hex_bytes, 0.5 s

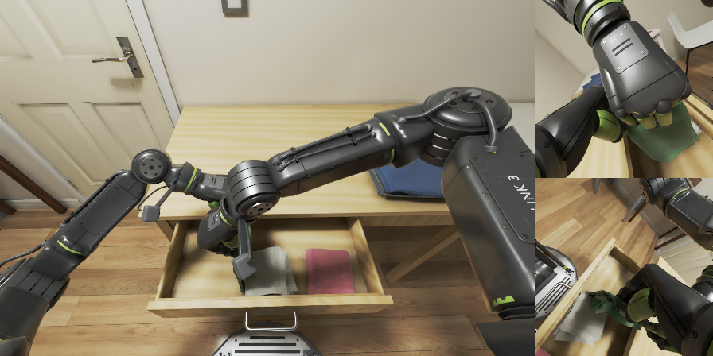R -77 462 196, 23 97 7, -97 23 -1, 2, tips 14 29 124, 21 46 124, 3 46 125, -12 47 121, -28 49 109. L -61 457 273, 30 95 -6, -95 30 -1, 2, tips 16 -33 124, 22 -50 126, 2 -49 127, -13 -46 122, -27 -49 109. Base. Head 0 49. Camera 1346, 0 75 66, 100 0 0

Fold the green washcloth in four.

812A378157897F3801FFF800800800800800800800800800800800800800800800813A347F47658027F7FFF800800800800800800800800800800800800800800800800800800800800
